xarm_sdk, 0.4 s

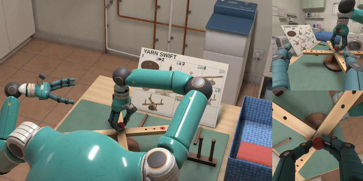R 393 26 150, -1 1 -100, -91 41 1, 21, tips 0 -19 145, 12 19 146, -12 19 146. L 428 267 231, 43 -90 -7, -90 -43 0, 126, tips 0 75 145, 12 -74 147, -12 -74 147. Base. Camera -822 -457 1225, 78 27 -57, 34 -94 2
right.set_servo_cartesian([393.0, 26.4, 149.9, 179.2, 0.1, -114.3])
right.set_gripper_position(139)
right.move_thumb(0.0, -19.1, 144.5)
right.move_index(11.5, 18.7, 145.9)
right.move_middle(-11.5, 18.6, 145.9)
left.set_servo_cartesian([428.3, 266.7, 231.4, 179.0, -86.0, -63.5])
left.set_gripper_position(850)
left.move_thumb(0.0, 75.2, 145.4)
left.move_index(11.5, -74.1, 146.5)
left.move_middle(-11.5, -74.1, 146.5)
base.move(0.0, 0.0, 0.0)

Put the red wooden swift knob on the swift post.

right.set_servo_cartesian([392.0, 25.6, 147.9, 179.5, -0.5, -158.3])
right.set_gripper_position(42)
right.move_thumb(0.0, -2.6, 137.5)
right.move_index(11.5, 5.2, 140.9)
right.move_middle(-11.5, 4.6, 140.4)
left.set_servo_cartesian([428.6, 266.7, 231.1, 178.9, -86.0, -63.4])
